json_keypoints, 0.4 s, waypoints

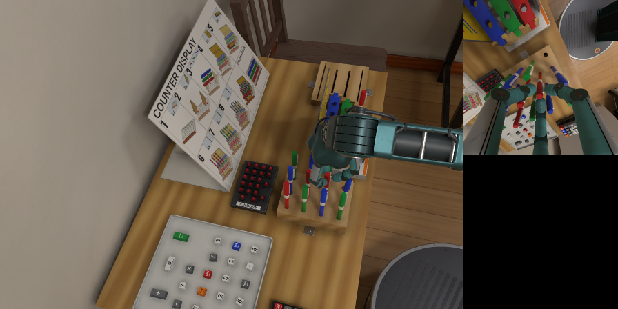R 442 120 148, 1 0 -100, -76 66 -1, 18, tips 0 -18 152, 14 8 151, -15 9 153. Base. Camera 261 578 936, 40 -41 -82, -81 -58 -11
{"arm": {"points": [441.2, 120.0, 268.3, 456.3, 107.2, 148.4, 427.5, 132.2, 148.2], "thumb": [0.0, -18.0, 152.2], "index": [14.1, 8.1, 151.4], "middle": [-15.3, 8.9, 152.5]}, "base": [0.0, 0.0, 0.000]}

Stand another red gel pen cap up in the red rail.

{"arm": {"points": [441.3, 119.7, 266.2, 452.7, 110.1, 146.3, 431.2, 128.8, 146.1], "thumb": [0.0, -12.2, 152.3], "index": [10.6, 6.8, 152.6], "middle": [-9.7, 5.5, 152.6]}}
